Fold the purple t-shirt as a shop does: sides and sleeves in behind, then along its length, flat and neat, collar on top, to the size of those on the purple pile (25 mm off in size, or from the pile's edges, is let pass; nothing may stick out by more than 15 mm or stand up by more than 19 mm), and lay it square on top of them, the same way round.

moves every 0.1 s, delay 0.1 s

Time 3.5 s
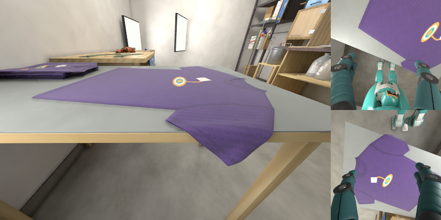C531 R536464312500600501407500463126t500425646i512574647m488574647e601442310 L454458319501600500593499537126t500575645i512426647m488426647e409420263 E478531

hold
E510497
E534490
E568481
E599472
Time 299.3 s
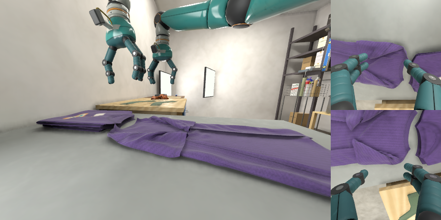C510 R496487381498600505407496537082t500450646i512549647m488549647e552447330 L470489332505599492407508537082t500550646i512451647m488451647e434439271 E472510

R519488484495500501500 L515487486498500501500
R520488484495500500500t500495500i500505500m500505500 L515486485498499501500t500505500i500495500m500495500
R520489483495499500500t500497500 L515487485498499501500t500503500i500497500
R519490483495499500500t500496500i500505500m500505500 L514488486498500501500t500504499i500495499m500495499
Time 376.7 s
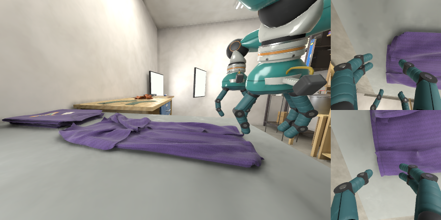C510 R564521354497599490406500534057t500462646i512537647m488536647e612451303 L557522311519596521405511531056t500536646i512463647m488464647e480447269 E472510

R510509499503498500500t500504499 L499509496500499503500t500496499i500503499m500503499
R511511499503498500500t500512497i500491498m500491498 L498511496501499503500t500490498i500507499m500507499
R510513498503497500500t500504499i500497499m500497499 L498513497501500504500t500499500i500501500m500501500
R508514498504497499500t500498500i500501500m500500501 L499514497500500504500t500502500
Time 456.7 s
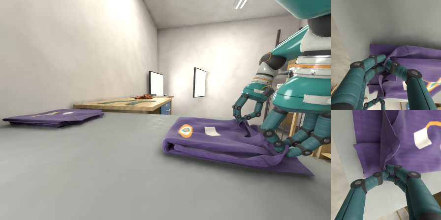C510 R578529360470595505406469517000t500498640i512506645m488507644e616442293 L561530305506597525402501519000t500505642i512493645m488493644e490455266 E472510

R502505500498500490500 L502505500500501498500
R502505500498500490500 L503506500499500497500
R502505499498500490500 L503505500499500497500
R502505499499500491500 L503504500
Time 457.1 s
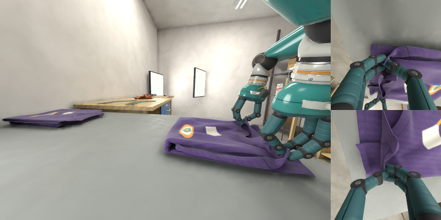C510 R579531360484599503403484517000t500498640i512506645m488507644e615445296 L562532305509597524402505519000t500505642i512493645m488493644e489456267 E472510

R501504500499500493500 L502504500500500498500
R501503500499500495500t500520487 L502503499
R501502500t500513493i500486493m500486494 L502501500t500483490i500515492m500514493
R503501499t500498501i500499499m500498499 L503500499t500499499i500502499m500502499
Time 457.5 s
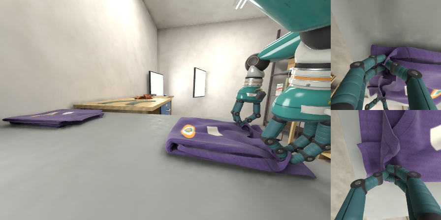C510 R580533360493600501402492518000t500499640i512506645m488507644e615447297 L563533305511596524402507520000t500505642i512493645m488493644e489457267 E472510

R503500499t500486505i500509502m500508502 L503500499500501499500t500511503i500492501m500492502
R503499499t500485505m500508502 L502499499499501498500t500513504i500492502m500491502
R503499500t500480505i500512501m500512502 L502499500499500498500t500516504i500488502m500487502
R503500500t500492502i500506501m500506501 L502499500500500498500t500509502i500493501m500493501
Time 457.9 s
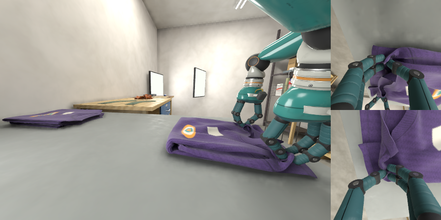C510 R581533360493600501402493518010t500486645i512513646m488513646e615446297 L564533304513596523402508520011t500515645i512486646m488486646e489458267 E472510

R503500499t500494500i500506500m500506500 L503499499500500498500t500506500i500494500m500494500
Rm500504500 L502499500500500498500m500497500
R502499500t500496500i500504500m500505500 L502499500499500498500t500503500i500496500m500496500
R503500500i500504500 L502499500499500498500t500504500i500496500m500496500
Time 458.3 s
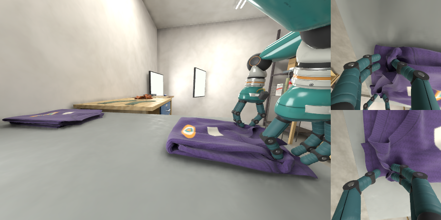C510 R582533359493600501402493518025t500478645i512520647m488520647e615446296 L565533304516596523403511520026t500522645i512479647m488479647e488458267 E472510

R503500500t500495500i500505500m500504500 L502498500500500498500t500504500i500496500m500496500
R503499499m500503500 L502499500500501498500t500504500i500496500m500497500
R503499499t500495500i500504500m500505500 L502499500500501498500t500504500i500496500m500496500
R503500500i500503500 L502499499499500498500t500504500i500496500m500496500
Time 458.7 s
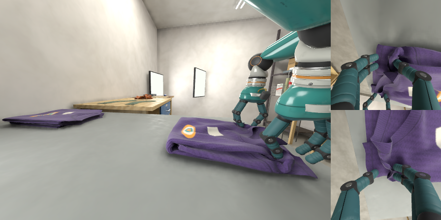C510 R583533359493600501402493518033t500474645i512525647m488524647e615445296 L566532304519596523403514521033t500526646i512475647m488475647e487457268 E472510

R503500500t500496500i500504500m500505500 L502498499499500498500t500504500i500496500m500496500
L502499499500500498500m500497500
R501500499
L501500500
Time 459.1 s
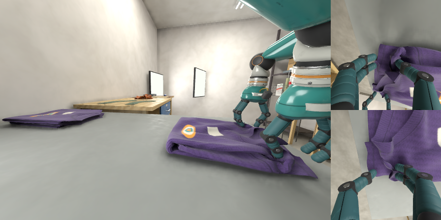C510 R584532359493600501402493518042t500470645i512529647m488529647e615444295 L567532303522595522404517521042t500530646i512471647m488471647e486457268 E472510

Ri500501500
R500500500
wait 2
R500497500 L500498500
R500495500 L500495500
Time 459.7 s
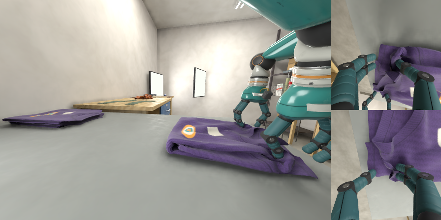C510 R584532359493600501402493518044t500469645i512530647m488530647e615444295 L568531304522595522404517521043t500531646i512470647m488470647e486457268 E472510

R500490500 L500490500
R500487500 L500486500
R500484501 L500484500
R500484501t500496500i500504500m500504500 L499484501t500504500i500496500m500496500
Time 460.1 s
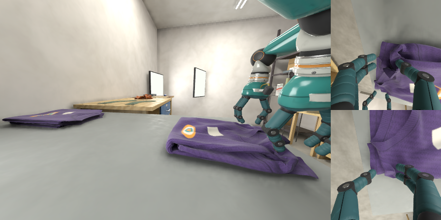C510 R584527359493600501402493518044t500469645i512530647m488530647e615442294 L568526304522595522404517521043t500531646i512470647m488470647e486454268 E472510

R499484500500500499500t500491500i500508500m500508500 L499485501499501500500t500508500i500492500m500492500
R498485499499501499500t500492500 L498486501498501501500t500508500i500492500
R495486498499502499500 L495487503498501502500
R492487498500503498500 L492488505498502502500
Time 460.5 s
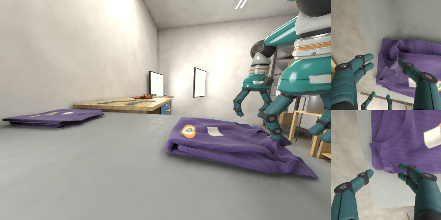C510 R584521359494600501402494519058t500462645i512536647m488536647e615440293 L567520304521596520404517522057t500538646i512464647m488464647e485452268 E472510

R490488497500502498500 L489489507498502502500
R489490497500502499500 L489491507498501502500
R491493497 L492494505
R495496498500501499500 L495497503
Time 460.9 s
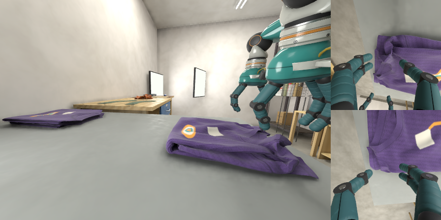C510 R579516357496600501403496522060t500461645i512537647m488538647e615439292 L562516307519597517404515523059t500539646i512462647m488463647e483451269 E472510

R498498499 L498499501500501501500
hold
L500500500500500500500
hold
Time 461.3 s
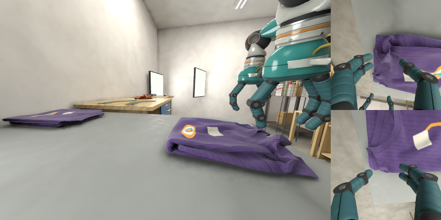C510 R579515357497600501403497523060t500461645i512537647m488538647e615439293 L562516307518597517404514524059t500539646i512462647m488463647e483451269 E472510

E498500
E482504
E457509
E436514
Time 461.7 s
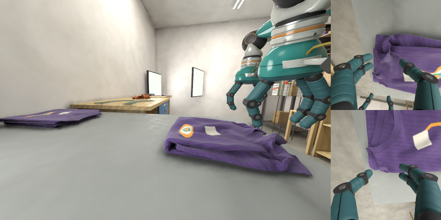C511 R570515362497600501401497516060t500461645i512537647m488538647e610439300 L556515311517597518403514518059t500539646i512462647m488463647e480450267 E468511

E432515
E450511
hold
hold
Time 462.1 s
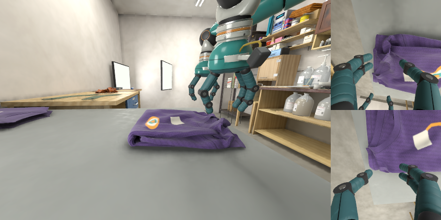C514 R538514374497600500400497494060t500461645i512537647m488538647e591438323 L536514321513597522401514495059t500539646i512462647m488463647e471449262 E455514

hold
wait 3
Lt500497500i500503500m500503500
L498501500t500495500
L496502501500500501500t500484497i500512498m500512498
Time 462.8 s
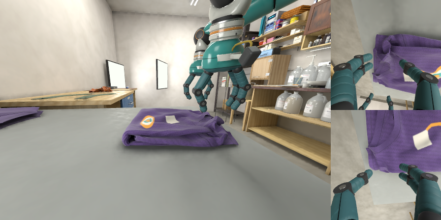C514 R535514375497600500400497492060t500461645i512537647m488538647e589438325 L534514322512597522401514493059t500539646i512462647m488463647e470449261 E454514

L495502501t500495500i500505500m500505500
L494503501500500501500t500496500i500505500m500505500
L493504501t500495500i500504500m500504500
L492504501500500501500t500483495i500513497m500513497
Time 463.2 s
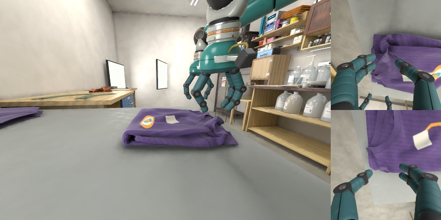C514 R535514375497600500400497492060t500461645i512537647m488538647e589438325 L531515322511597522401513493042t500530645i512470646m488471646e469449261 E454514

L492504500t500496500i500504500m500504500
L492504500499500502500t500500501i500503501m500503501
L492503501t500500502i500500501m500500501
L493503501500500501500t500500502i500501501m500501501
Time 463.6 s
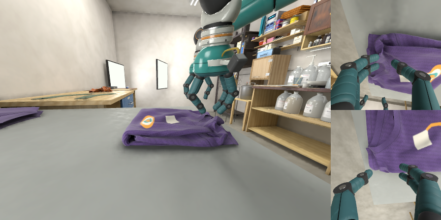C514 R535514375497600500400497492060t500461645i512537647m488538647e589438325 L528517323509597521401511493029t500522644i512476646m488477646e467450262 E454514

L493504501t500497499i500503499m500503499
L493504501500499501500t500486495i500512497m500512497
L494503501t500496500i500504500m500504500
L496502500500500501500i500502501m500502501
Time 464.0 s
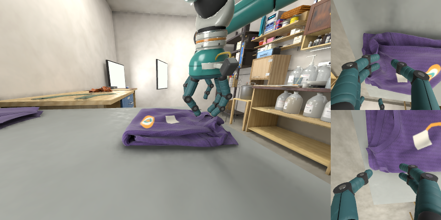C514 R535514375497600500400497492060t500461645i512537647m488538647e589438325 L525518323508597521401510493020t500518644i512480645m488481645e465450262 E454514

L498501500t500503503i500501502m500501502
L499501500t500501500i500500501m500500501
L500502500t500490497i500507498m500507498
L501504500t500497499i500502499m500502499
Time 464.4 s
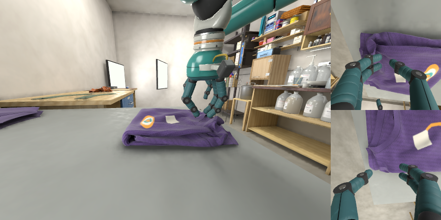C514 R535514375497600500400497492060t500461645i512537647m488538647e589438325 L524519323507597521401509493015t500516645i512484647m488484647e465450262 E454514

L501505500t500492497i500507497m500507497
L502507500t500505502i500499501m500499501
L502508500500500499500
L503509500m500497502
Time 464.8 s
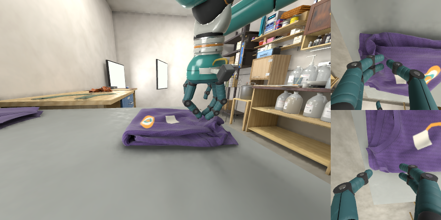C514 R535514375497600500400497492060t500461645i512537647m488538647e589438325 L525522323508597521401509493006t500511644i512488645m488488645e465452262 E454514

L504510500
L507510500500500499500
L509508501501500498500
L511506501501501497500
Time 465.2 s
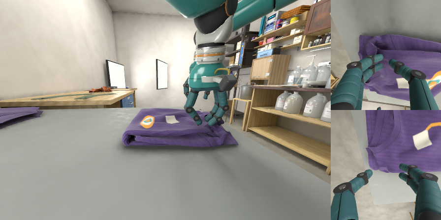C514 R535514375497600500400497492060t500461645i512537647m488538647e589438325 L527525323509597521401510492012t500515645i512486646m488486646e466454262 E454514

L513506501501501497500
L514505501502500497500
L514505501502500496500
L513505501501500496500
